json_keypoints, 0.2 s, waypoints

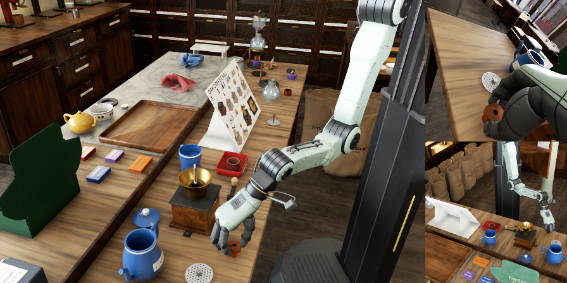R 549 304 53, 1 0 -100, 96 26 1, 31, tips 19 29 149, 31 79 150, 8 80 149, -13 49 72. Base. Camera 697 994 817, -11 -85 -52, -99 13 0
{"arm": {"points": [548.3, 304.7, 172.9, 524.3, 297.7, 52.8, 573.6, 311.2, 53.1], "thumb": [18.9, 29.3, 148.7], "index": [31.3, 79.1, 150.1], "middle": [7.7, 79.9, 149.4], "ring": [-13.4, 49.2, 71.7]}, "base": [0.0, 0.0, 0.000]}

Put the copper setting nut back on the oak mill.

{"arm": {"points": [548.3, 304.6, 173.0, 531.5, 299.6, 52.9, 566.3, 309.1, 53.1], "thumb": [20.9, 46.2, 144.5], "index": [30.2, 70.3, 148.2], "middle": [8.2, 73.2, 147.4], "ring": [-13.4, 50.3, 68.7]}}
